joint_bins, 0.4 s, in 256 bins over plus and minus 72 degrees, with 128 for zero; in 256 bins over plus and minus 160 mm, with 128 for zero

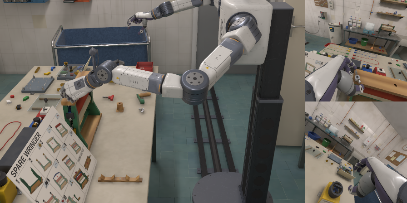R joints 84 89 -93 116 -154 34 -111, 574 -440 333, 49 -4 -87, 87 -8 50, 52, tips 15 13 124, 24 80 125, 7 80 125, -10 40 66, -22 39 59. L joints 56 48 -48 73 63 -41 60, 749 326 281, 34 -61 -71, -87 -48 0, 35, tips 15 -12 124, 15 -81 125, 6 -44 73, -10 -41 63, -22 -40 57. Torso joints 782. Base. Camera 348 1574 882, 6 -89 -45, -100 -5 -2

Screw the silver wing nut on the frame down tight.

128 128 128 128 128 128 128 137 128 128 128 128 128 128 128 128 128 128 128 128 128 128 128 133 127 125 128 121 120 130 93 128 128 128 128 128 128 128 128 129 128 129 129 128 128 129 128 128 128 128
